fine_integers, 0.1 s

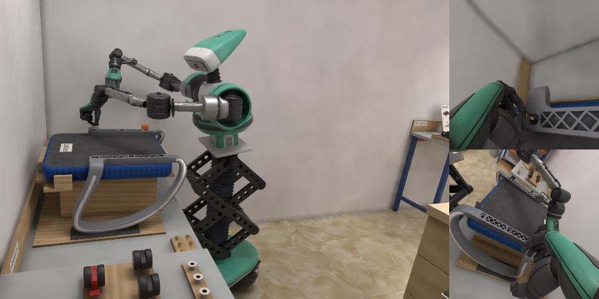R 470 -369 419, -1 0 -100, 16 99 0, 56, tips 15 12 124, 21 82 125, 4 82 125, -13 83 121, -28 84 110. L 596 -192 290, 6 -1 -100, -49 87 -4, 3, tips 18 -33 106, 18 -58 108, 6 -43 70, -10 -41 63, -21 -39 57. Base. Camera 612 1533 739, -37 -88 -30, -93 35 10
46976,-36882,41900,-2558,-31215,29,5580,1473,1152,12416,2119,8227,12537,397,8236,12492,-1286,8285,12141,-2780,8449,10964,59596,-19178,28951,-7846,29890,-382,297,1771,-3262,10616,1835,-5782,10784,622,-4337,7015,-995,-4090,6289,-2097,-3915,5670,0,0,0

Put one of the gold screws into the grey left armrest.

46961,-36879,41939,-2556,-31221,30,5611,1474,1161,12418,2124,8232,12535,402,8247,12488,-1283,8303,12143,-2790,8442,10967,59588,-19118,28765,-7814,29819,-378,119,1768,-3309,10599,1859,-5584,10680,613,-4334,7077,-1006,-4113,6279,-2058,-3911,5658,-7,-2,-1
